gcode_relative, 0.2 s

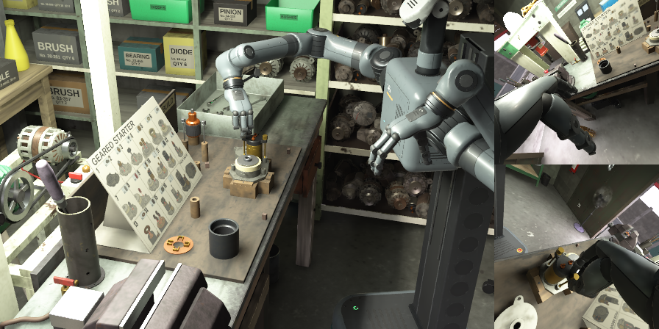R 543 -177 962, 0 4 -100, -18 98 4, 12, tips 17 32 123, 25 61 125, 6 62 124, -13 40 67. L 248 422 1176, 0 1 -100, -100 0 0, 96, tips 17 13 122, 29 -106 123, 6 -107 125, -18 -107 121. Base. Camera 677 1584 1848, -7 -87 -49, -100 8 -1

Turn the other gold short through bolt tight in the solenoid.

T1 G91 G1 X0.0 Y0.0 Z0.0 A0.0 B0.0 C0.0 S5.3
T1 M100 (thumb) -0.5 3.0 0.0
T1 M100 (index) -0.4 -3.9 0.1
T1 M100 (middle) 0.0 -3.2 0.1
